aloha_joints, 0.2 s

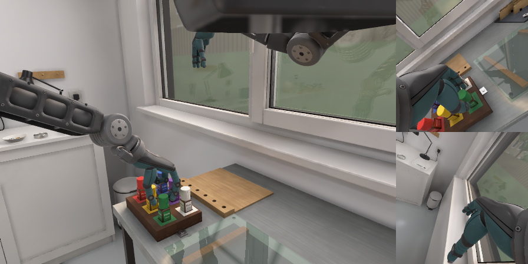R joints 58 8 -43 79 20 -90 39, 672 -45 421, 0 0 -100, 100 1 0, 96, tips 15 -12 123, 21 106 124, 4 106 125, -13 107 122. L joints 19 67 -74 118 53 -25 -22, 273 178 96, 0 0 -100, -31 95 0, 33, tips 15 -23 125, 24 -71 125, 7 -70 125, -10 -40 66. Torso joints 493. Camera -325 234 432, 93 -25 -27, -26 -96 -3
[0.330, 1.162, -1.299, 2.065, 0.933, -0.444, -0.379, 0.34, 0.015, -0.023, 0.125, 0.024, -0.071, 0.125, 0.007, -0.070, 0.125, -0.010, -0.040, 0.066, 1.011, 0.145, -0.746, 1.381, 0.354, -1.563, 0.677, 1.00, 0.015, -0.012, 0.123, 0.021, 0.106, 0.124, 0.004, 0.106, 0.125, -0.013, 0.107, 0.122, 0.493]

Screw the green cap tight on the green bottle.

[0.042, 1.133, -1.056, 2.126, 0.431, -0.489, 0.207, 0.34, 0.015, -0.023, 0.125, 0.024, -0.071, 0.125, 0.007, -0.070, 0.125, -0.010, -0.040, 0.065, 1.011, 0.145, -0.746, 1.382, 0.354, -1.564, 0.678, 1.00, 0.015, -0.012, 0.123, 0.021, 0.106, 0.124, 0.004, 0.106, 0.125, -0.013, 0.107, 0.122, 0.493]
